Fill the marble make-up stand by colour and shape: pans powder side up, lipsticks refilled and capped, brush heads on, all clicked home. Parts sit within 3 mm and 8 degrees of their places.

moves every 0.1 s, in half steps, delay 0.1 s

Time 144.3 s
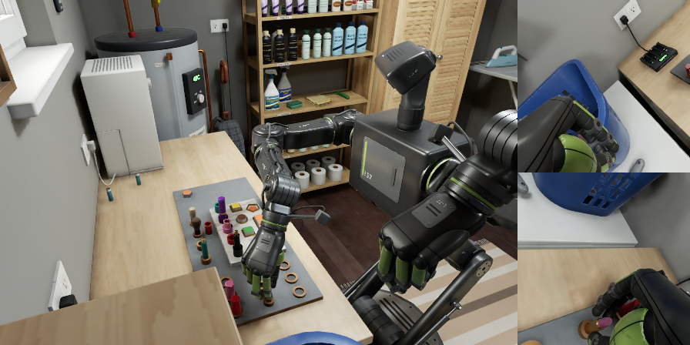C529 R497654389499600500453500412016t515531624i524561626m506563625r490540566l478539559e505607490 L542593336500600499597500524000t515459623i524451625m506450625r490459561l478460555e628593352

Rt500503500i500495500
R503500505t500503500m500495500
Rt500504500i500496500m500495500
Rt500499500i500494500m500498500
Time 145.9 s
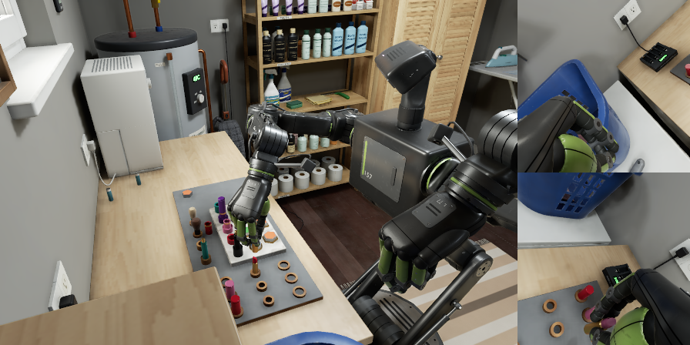C529 R489629407499600500449499414005t515535624i524554625m506557625r491540558l479540553e501595504 L542593336500600499597500524000t515459623i524451625m506450625r490459561l478460555e628592352

R462494592500502500500r499501499l500501498
R462496592500502498500t501512496i498494498
R462496592500504498500r499501499
R462496592r500501499e496518554
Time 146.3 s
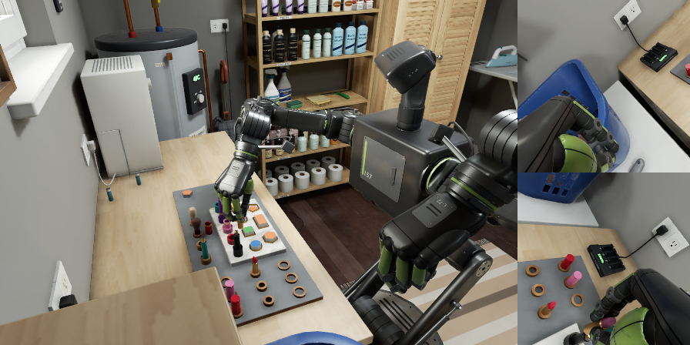C529 R480628427499600499447499415005t515536624i524554625m506558625r490541557l478542551e497597523 L542593336500600499597500524000t515459623i524451625m506450625r490459561l478460555e628592352

R462500592502504500500r500502499
R462508588t500510497i499495498m500494497
R472534572500502500500
R482556551500504498500
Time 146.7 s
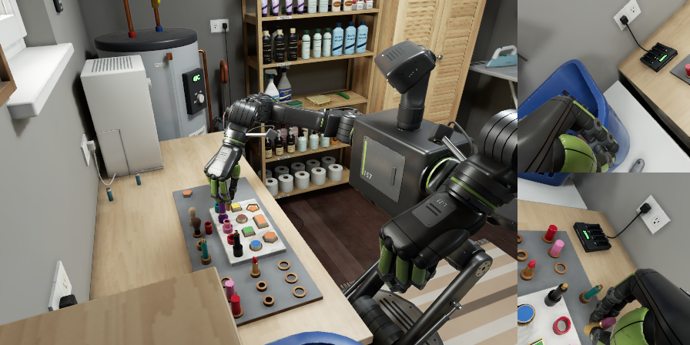C529 R471629446499600500445499416005t515536624i523554625m506558625r490543556l478542551e498599541 L542593336500600499597500524000t515459623i524451625m506450625r490459561l478460555e628593352

R493556525m500494498
R500544508
R504524501
R504508501
